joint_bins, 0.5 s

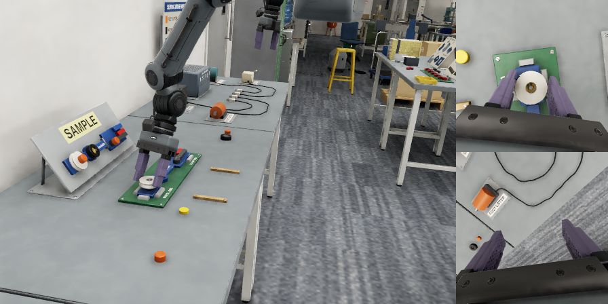R joints -16 107 1 130 -63 1 -24, 339 -409 306, 8 3 -100, -38 -92 -6, 94. L joints 63 74 -118 93 -42 -35 14, 296 588 46, 4 43 -90, 100 -9 0, 51. Torso joints 567. Base. Camera -288 1481 508, 36 -87 -33, -92 -40 6

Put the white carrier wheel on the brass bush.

128 128 128 128 128 128 128 255 124 124 127 123 132 129 128 175 128 128 128 128
